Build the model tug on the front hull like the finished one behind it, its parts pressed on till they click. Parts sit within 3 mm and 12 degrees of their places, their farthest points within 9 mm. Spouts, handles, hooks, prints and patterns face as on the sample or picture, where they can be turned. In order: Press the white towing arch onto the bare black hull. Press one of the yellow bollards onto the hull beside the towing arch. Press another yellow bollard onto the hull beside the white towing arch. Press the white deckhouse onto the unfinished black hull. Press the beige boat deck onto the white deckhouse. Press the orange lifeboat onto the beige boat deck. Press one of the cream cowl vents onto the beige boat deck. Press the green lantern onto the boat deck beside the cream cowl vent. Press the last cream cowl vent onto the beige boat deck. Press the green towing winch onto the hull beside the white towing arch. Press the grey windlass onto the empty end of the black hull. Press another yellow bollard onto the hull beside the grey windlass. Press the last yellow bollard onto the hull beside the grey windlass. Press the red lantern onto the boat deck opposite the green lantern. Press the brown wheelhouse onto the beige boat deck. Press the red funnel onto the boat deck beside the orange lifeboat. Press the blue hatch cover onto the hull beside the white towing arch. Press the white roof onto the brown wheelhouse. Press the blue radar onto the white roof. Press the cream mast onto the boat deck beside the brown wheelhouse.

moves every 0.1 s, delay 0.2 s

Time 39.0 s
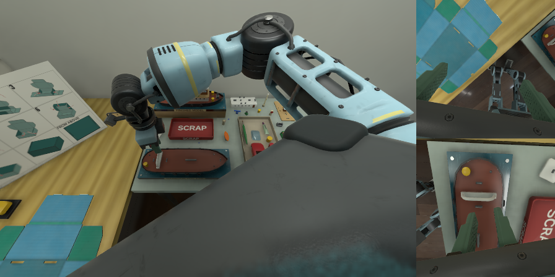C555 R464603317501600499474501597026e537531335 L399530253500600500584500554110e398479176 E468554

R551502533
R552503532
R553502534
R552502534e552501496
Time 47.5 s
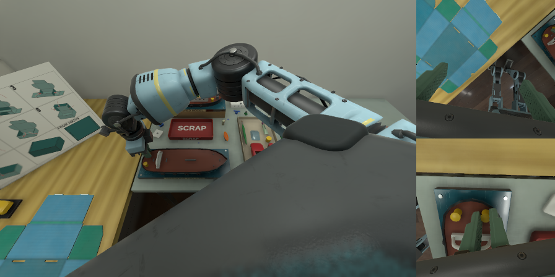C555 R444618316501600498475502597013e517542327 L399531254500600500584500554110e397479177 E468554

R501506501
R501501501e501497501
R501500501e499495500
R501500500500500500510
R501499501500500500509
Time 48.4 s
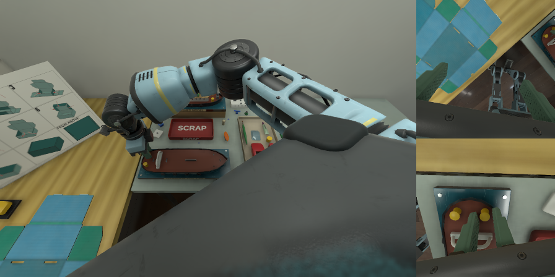C555 R445618316501600498475502597022e518540327 L399530253500600500584500554110e398479177 E468554

R501480501500500500540
R508467506500500500540
R516460513500501500540
R530470524500501500538
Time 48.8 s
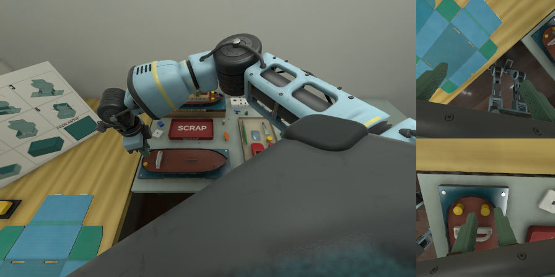C555 R446610317501600498475502597041e520536328 L399530253500600500584500554110e398479177 E468554

R543488533500502500500
R550498538500503500500
R550500539500504500500
R549500538500504499500e548498510
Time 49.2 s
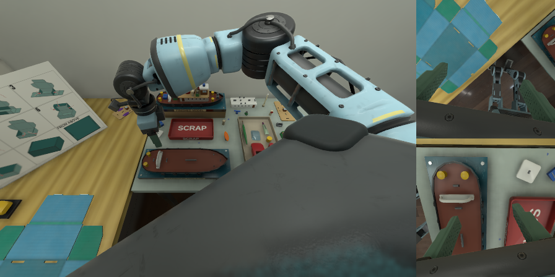C555 R463601330500600499478502598079e538531335 L399530253500600500584500554110e398479177 E468554

R549500538500503499500e546495506
R549499538500503500500
R549500538500504500500
R550501538500504499500
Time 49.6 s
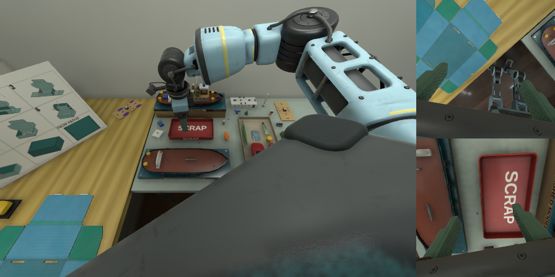C555 R487602349500600499484501599079e559530338 L399531254500600500584500554110e398479177 E468554

R549500538500504499500
R549500538500503500500
R549500538500503500500
R549499538501504499500e527500494
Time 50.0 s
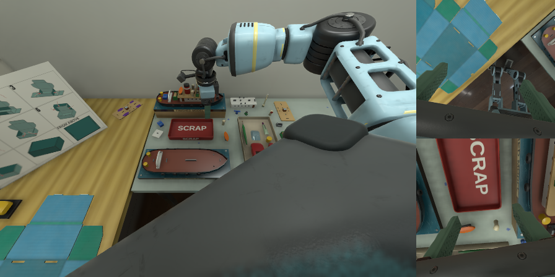C555 R506602363500600498489502599079e576532337 L399531254500600500584500554110e398479177 E468554

R549499538501504499500e523499494
R549500538500504500500e521503494
R550500539500504500500e518504494
R549501538500503500500e512505496
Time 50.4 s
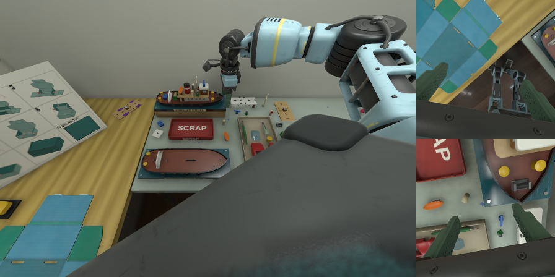C555 R528601379501600498495502600079e588532334 L399530253500600500584500554110e398479177 E468554

R547504537501502500500e507505498
R538520529501502499500
R525535520
R511535510
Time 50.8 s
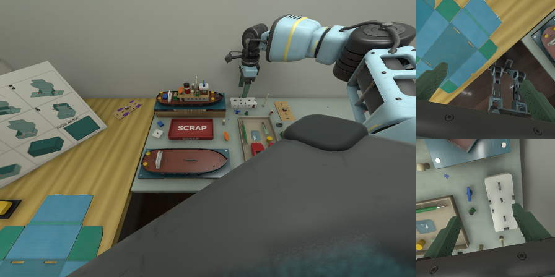C555 R549607395501600499499502600079e591535333 L399530253500600500584500554110e398479177 E468554

R503527503
R500515500
hold
hold
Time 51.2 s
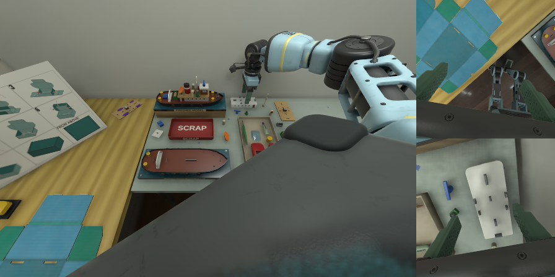C555 R551616397501600499499501600079e589540334 L399530253500600500584500554110e398479176 E468554

R499507502
R499515504
R499520503
R500521501
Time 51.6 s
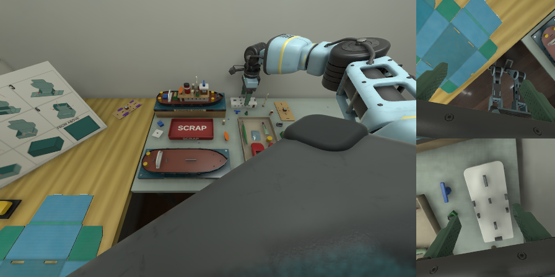C555 R550621398501600499499501600079e587542334 L399530253500600500584500554110e398479177 E468554

R501517500
R500511500
R499505500
hold
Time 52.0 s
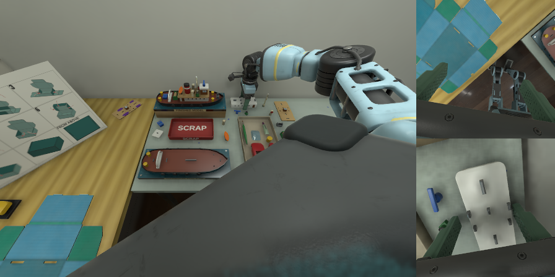C555 R550627398501600499499501600079e585546335 L399530253500600500584500554110e398479177 E468554

hold
R501500500500501500495
hold
R500500500500500500495
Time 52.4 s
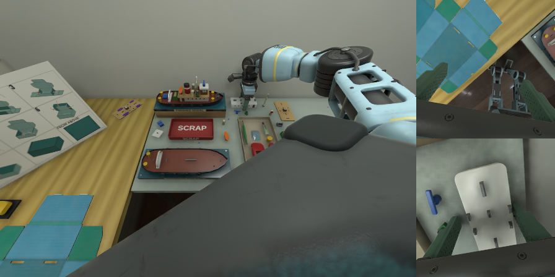C555 R550627398501600499499501600074e585546335 L399530253500600500584500554110e398479177 E468554

R500500500500500500495
R500500500500500500495
R500500500500500500495
R500500500500500500495
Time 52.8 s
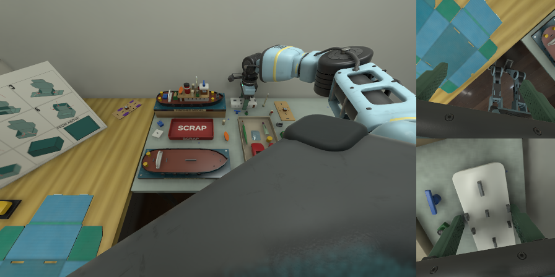C555 R550627398501600499499501600066e585546335 L399530253500600500584500554110e398479177 E468554

R500500500500500500495
R500500500500500500495
R500500500500500500495
R500500500500500500495
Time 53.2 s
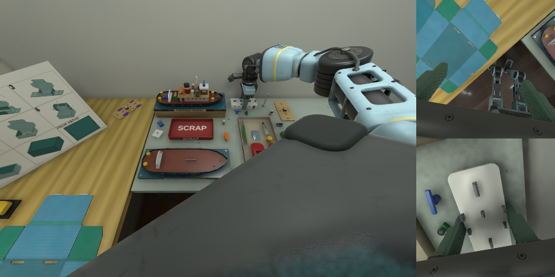C555 R550627398501600499499501600057e585546335 L399530253500600500584500554110e398479177 E468554

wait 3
R500489500
R499476500
R499459499500498500500
R497448496499495500500e509474497
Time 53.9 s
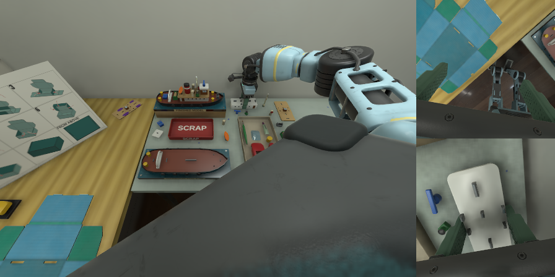C555 R550622398501600499499501600056e586544335 L399530253500600500584500554110e398479176 E468554

R490449488499484500500
R482459480500473500500
R477475475500467500500
R475487474500464500500
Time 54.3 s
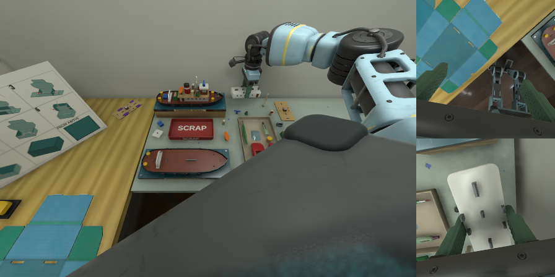C555 R547604394501600499482501598056e591534333 L399530253500600500584500554110e398479177 E468554

R475495473499463500500
R475497473499464500500
R475499472499465500500
R475498472500465500500e497497501
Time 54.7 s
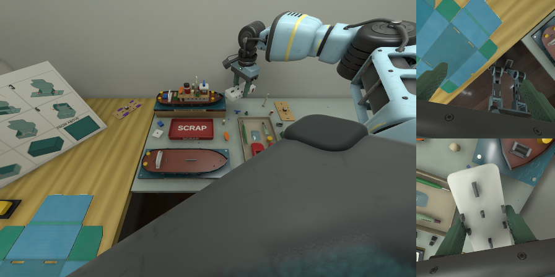C555 R536598383501600499434502575056e592533332 L399530253500600500584500554110e398479177 E468554

R476498473500465501500e496494501
R476498473499464501500
R475498473499464500500
R475499472500464500500
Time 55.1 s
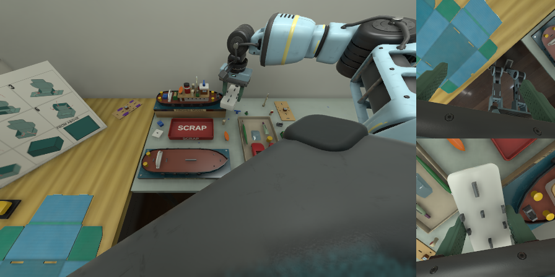C555 R524597370501600499403501524056e591531333 L399530253500600500584500554110e398479177 E468554

R475498473500464500500
R475499473500465500500
R475498473500465500500e485495504
R475498473500464500500
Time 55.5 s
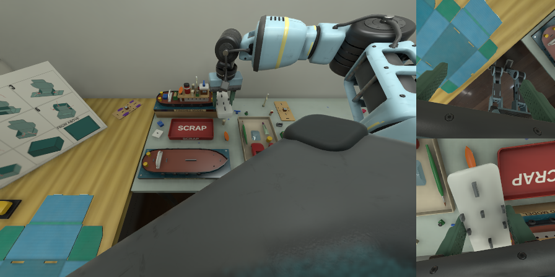C555 R515597359501600499403501476056e585531335 L399530253500600500584500554110e398479177 E468554

R475498472499464500500
R475499472499465500500
R475498472500464500500
R475498473500464500500e478496503
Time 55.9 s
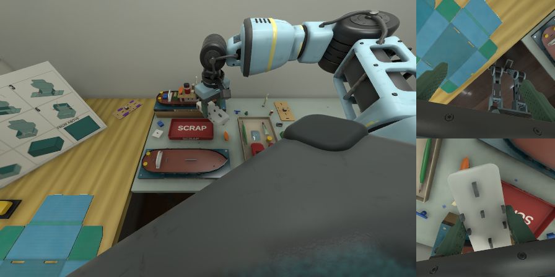C555 R504596347501600499429500429056e577530337 L399530253500600500584500554110e398479177 E468554

R474499472500465500500e475497503
R474503471499466500500e474501503
R477520474499473500500e475510503
R480534479500481501500e477515502
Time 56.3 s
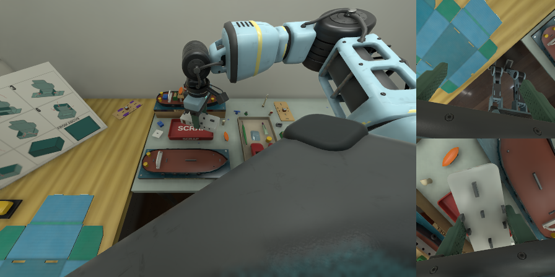C555 R492596335501600499476500403056e566530338 L399530253500600500584500554110e398479177 E468554

R490538488500490500500e484517501
R497528497
R500516500
hold
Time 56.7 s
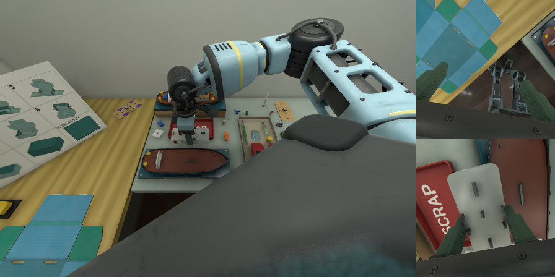C555 R486611327502600499500499400056e559536339 L399530253500600500584500554110e398479177 E468554

hold
hold
R500501490
R500503477
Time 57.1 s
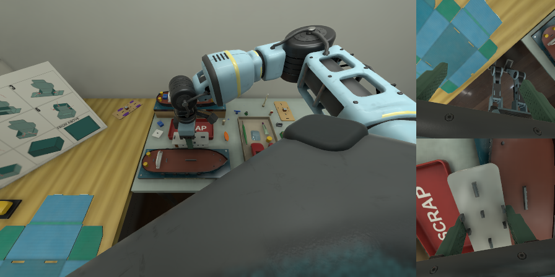C555 R486612327501600499499499400056e559537339 L399530253500600500584500554110e398479177 E468554

R500504466500500501500
R500506461
R500509470
R500512485
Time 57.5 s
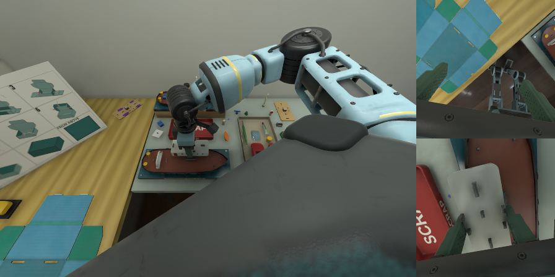C555 R486614313500600499500499400056e556538339 L399530253500600500584500554110e398479177 E468554

R500511495
R500509499
R500507500
R500507500e498500500
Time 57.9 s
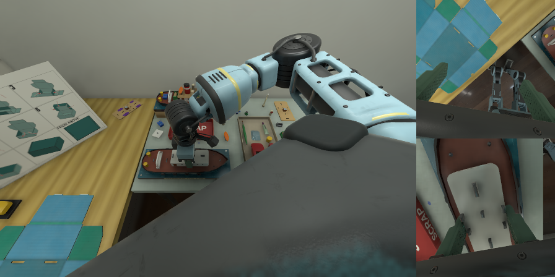C555 R486618310501600499500499400056e554541338 L399530253500600500584500554110e398479177 E468554

R500508500
R500511500
hold
hold
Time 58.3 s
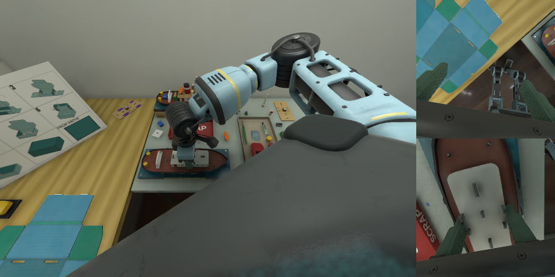C555 R486619310501600500500500400056e553541339 L399530253500600500584500554110e397479177 E468554

R500514500
R500516500
hold
hold
R500518501
R500520501
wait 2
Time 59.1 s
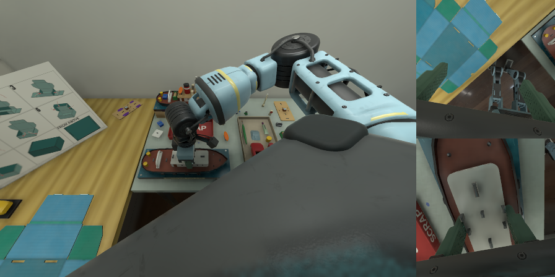C554 R485619311501600500500500400056e553541339 L399530254500600500584500554110e397479177 E468554

hold
R500509501
R500501501
R500499500
R500499500500500500510
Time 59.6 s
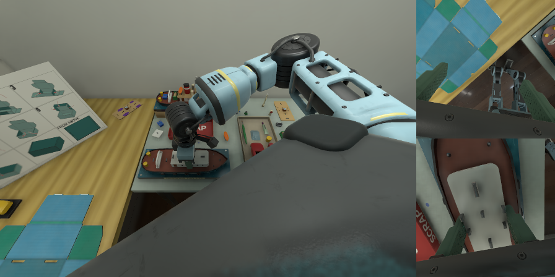C555 R486619310501600499500499400056e554541339 L399530253500600500584500554110e398479177 E468554

R500499501500500500508
hold
R500500500
R500499500
